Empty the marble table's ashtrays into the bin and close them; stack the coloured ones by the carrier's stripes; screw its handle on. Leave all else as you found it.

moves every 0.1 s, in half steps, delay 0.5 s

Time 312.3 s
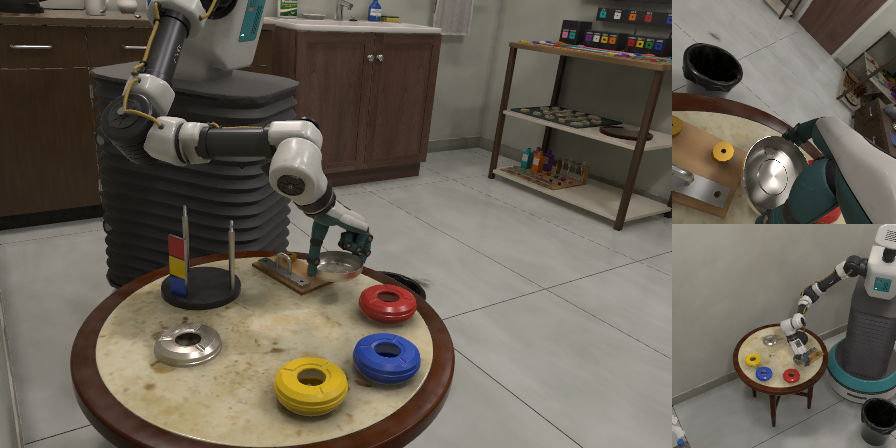C523 R501613485501600501579498561091t515495624i524601626m506600626r490543556l478542551e412562502

R454516426t500524502
R472522458500498500500
R490522488
R498514504
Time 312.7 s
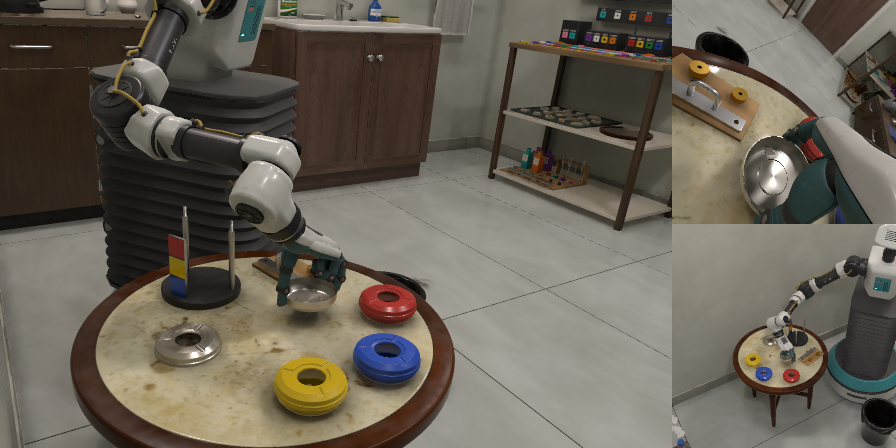C523 R488618463502600501578498563091t516495624i523602626m506600626r490543556l478542551e410553495

R498502504498500502500
hold
Rt499523502i499485503
hold
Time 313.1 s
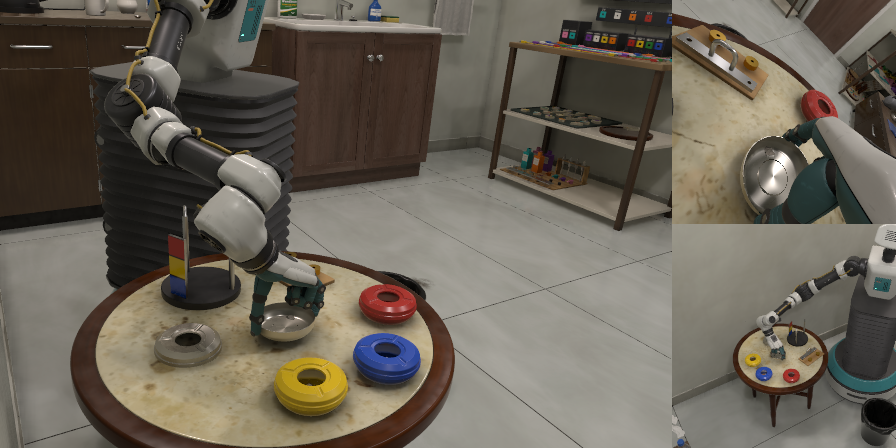C523 R481623450502600502577497564091t516495624i523602626m506600626r490543556l478542551e418552492

hold
hold
hold
hold
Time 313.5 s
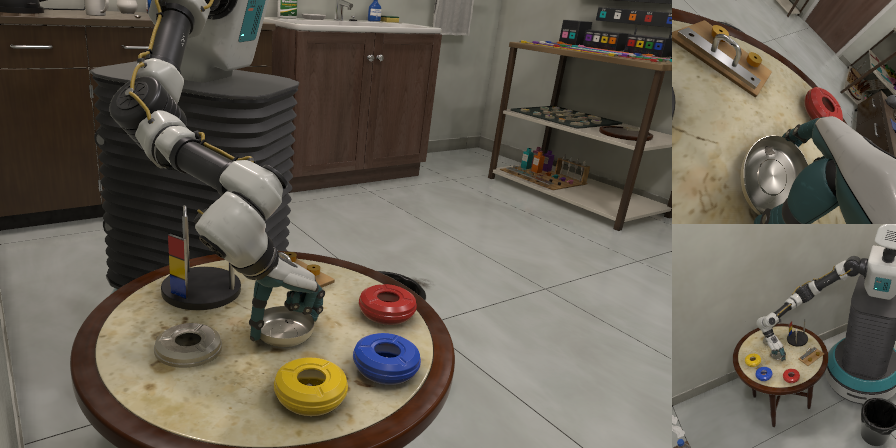C523 R481624450501600501576498564091t516495624i523602625m506600626r490543556l478542551e419553493

hold
Rt501519502i499489502m501493500
Rt500507501i499496501m500497500
Rt500499500i500501500m500501500
Rt500497500i500502499m500503500
Rt500495499m500505500
Ri500501500m500504500
hold
Rt501498500i500501500r500499502l500499502
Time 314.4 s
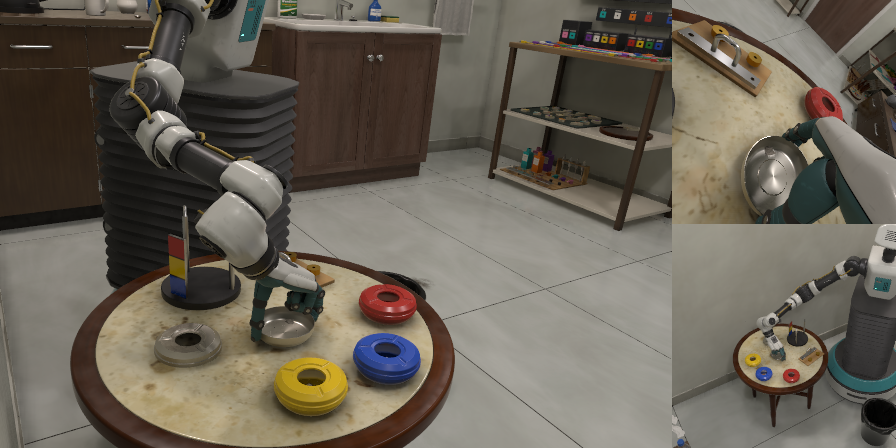C523 R481624450501600501577498564092t514494624i523602625m506601625r490543556l478542551e419553493

Rr500497504l500499503
Ri500501500m500501500r500498506l501497504
Rr500499504l501499505
hold
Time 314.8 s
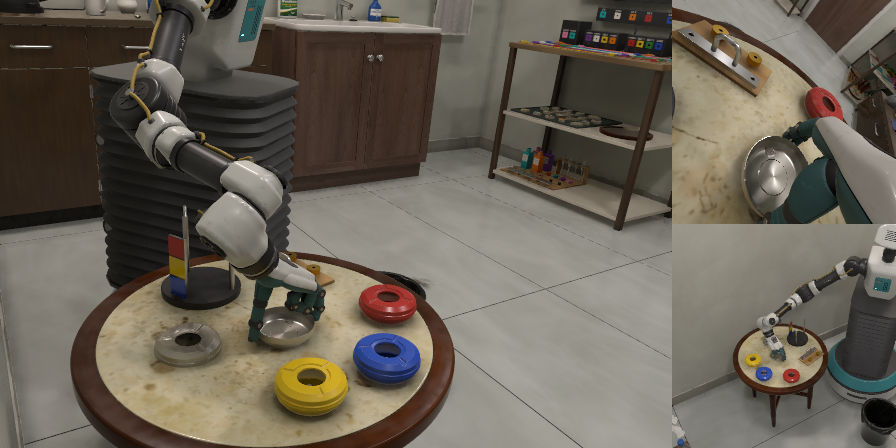C523 R481624450501600501577498564096t514489623i524605625m506605626r490543556l478542551e419553493

Rr500500502l500500503
R500494502r500500502
R500490502r500500502l500500502
R498484502r500500502
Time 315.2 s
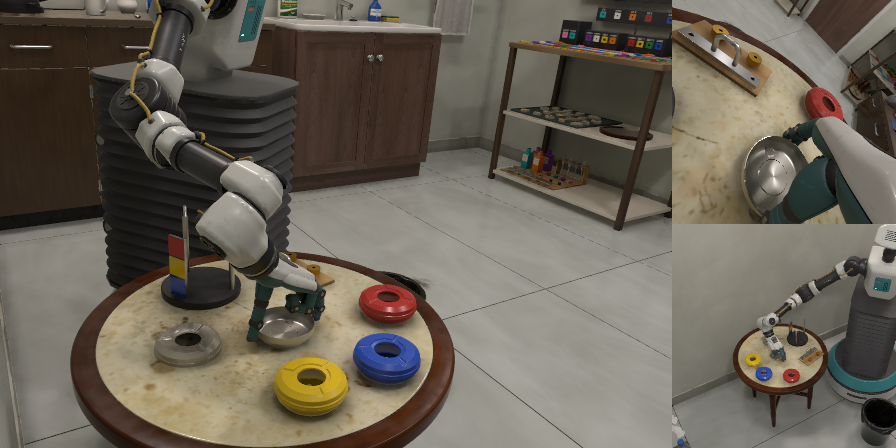C523 R481624450501600501577498564096t515487623i524605624m506606626r490540560l478540554e419553493

R498476502r500500502
R498472502
R498476504
R498484504
